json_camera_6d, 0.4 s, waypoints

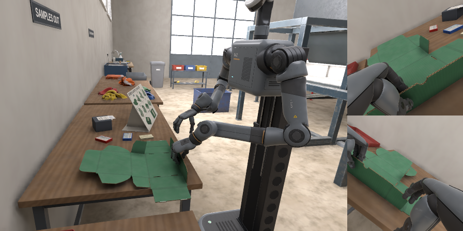R 61 91 1267, -14 98 13, -94 -9 -33, 68, tips 16 5 124, 27 89 125, 6 89 125, -16 89 121. L 22 209 1054, -10 84 53, 99 2 15, 0, tips 17 -33 122, 23 -47 123, 6 -47 122, -12 -46 120. Base. Camera 563, 4 -95 -30
{"right": {"position": [0.061, 0.091, 1.267], "rotation": [0.314, 0.171, -0.934, -0.940, -0.087, -0.331], "gripper": 0.068, "thumb": [0.016, 0.005, 0.124], "index": [0.027, 0.089, 0.125], "middle": [0.006, 0.089, 0.125], "ring": [-0.016, 0.089, 0.121]}, "left": {"position": [0.022, 0.209, 1.054], "rotation": [-0.117, -0.542, 0.832, 0.988, 0.023, 0.154], "gripper": 0.000, "thumb": [0.017, -0.033, 0.122], "index": [0.023, -0.047, 0.123], "middle": [0.006, -0.047, 0.122], "ring": [-0.012, -0.046, 0.120]}, "base": [0.000, 0.000, 0.000]}

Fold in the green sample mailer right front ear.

{"right": {"position": [0.043, 0.144, 1.278], "rotation": [0.314, 0.163, -0.935, -0.940, -0.087, -0.330], "gripper": 0.068, "thumb": [0.017, 0.005, 0.124], "index": [0.028, 0.088, 0.125], "middle": [0.006, 0.089, 0.125], "ring": [-0.016, 0.089, 0.121]}, "left": {"position": [0.022, 0.221, 1.057], "rotation": [-0.122, -0.537, 0.834, 0.988, 0.011, 0.152], "gripper": 0.000, "thumb": [0.020, -0.055, 0.114], "index": [0.022, -0.035, 0.118], "middle": [0.006, -0.044, 0.120], "ring": [-0.013, -0.045, 0.119]}, "base": [0.000, 0.000, 0.000]}
